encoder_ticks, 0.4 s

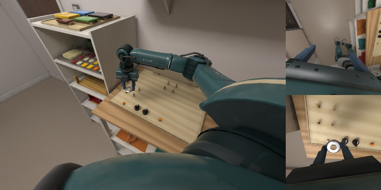R joints 71 41 -72 82 -105 92 84, 535 -248 137, 1 1 -100, -72 -69 -1, 45. L joints -4 133 35 104 140 -101 34, 328 296 493, 0 0 -100, 0 -100 0, 110. Torso joints 495. Base. Head -34 46. Camera 96 -46 564, 58 -39 -72, -56 -83 0
2850,2516,1234,2978,852,3097,3007,45,2007,3558,2445,3228,3635,896,2438,110,495,0,0,2048,1658,2567

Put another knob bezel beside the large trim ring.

2785,2735,1260,3205,889,3079,3028,36,2007,3559,2445,3228,3635,896,2438,110,495,0,0,2048,1658,2567
